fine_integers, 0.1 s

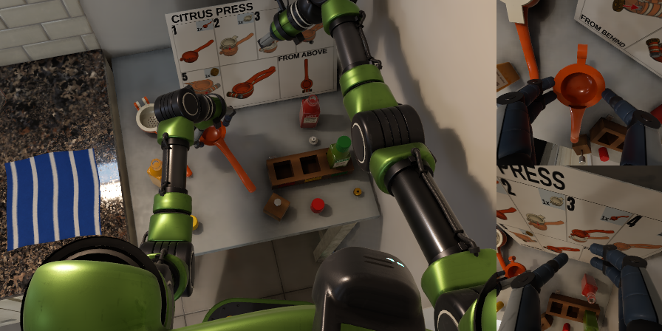R 761 34 244, 31 18 -93, 56 -83 2, 32, tips 0 -25 145, 12 24 147, -12 24 147. L 579 187 86, 0 0 -100, 61 -79 0, 67, tips 0 42 145, 12 -42 147, -12 -41 147. Base. Camera 50 69 1347, 33 2 -94, 5 -100 0
76105,3375,24411,-28732,-8882,-5409,3196,0,-2514,14544,1152,2392,14678,-1152,2393,14678,57873,18689,8620,29683,10176,62,6687,0,4231,14516,1152,-4240,14660,-1151,-4092,14680,0,0,0

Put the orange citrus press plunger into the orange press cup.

76125,3387,24385,-28736,-8885,-5408,3158,0,-2497,14504,1151,2384,14613,-1151,2384,14613,59217,21376,9233,29589,10145,-423,5191,0,1706,14039,1151,-1951,14274,-1151,-2115,14382,17,-5,-2
